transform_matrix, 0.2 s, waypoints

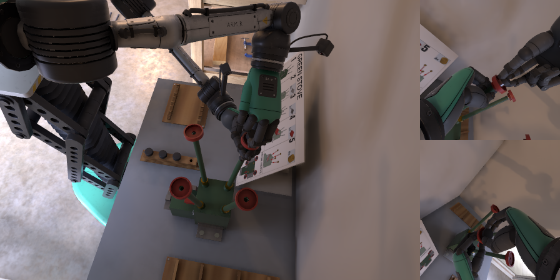R 565 -143 402, -13 -14 -98, 14 -98 12, 20, tips 17 29 124, 23 63 125, 5 65 125, -10 43 56, -22 42 51. L 555 -168 344, 2 -99 13, -99 0 14, 0, tips 16 -45 122, 24 -50 125, 5 -42 120, -10 -43 56, -22 -42 51. Base. Camera 511 -445 883, -7 49 -87, 99 17 2
right matrix: 0.982 0.139 -0.132 0.565 0.120 -0.983 -0.143 -0.143 -0.149 0.124 -0.981 0.402; gripper: 0.020; thumb: 0.017 0.029 0.124; index: 0.023 0.063 0.125; middle: 0.005 0.065 0.125; ring: -0.010 0.043 0.056; little: -0.022 0.042 0.051
left matrix: 0.144 -0.989 0.015 0.555 0.130 0.004 -0.992 -0.168 0.981 0.145 0.129 0.344; gripper: 0.000; thumb: 0.016 -0.045 0.122; index: 0.024 -0.050 0.125; middle: 0.005 -0.042 0.120; ring: -0.010 -0.043 0.056; little: -0.022 -0.042 0.051
base: 0.000 0.000 0.000

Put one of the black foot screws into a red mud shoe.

right matrix: 0.981 0.138 -0.134 0.565 0.119 -0.983 -0.143 -0.142 -0.151 0.124 -0.981 0.402; gripper: 0.005; thumb: 0.017 0.059 0.111; index: 0.021 0.046 0.119; middle: 0.005 0.048 0.117; ring: -0.011 0.043 0.056; little: -0.021 0.041 0.051
left matrix: 0.143 -0.990 0.021 0.559 0.130 -0.003 -0.992 -0.159 0.981 0.144 0.128 0.343; thumb: 0.017 -0.079 0.101; index: 0.018 -0.030 0.115; middle: 0.004 -0.032 0.114; ring: -0.011 -0.043 0.055
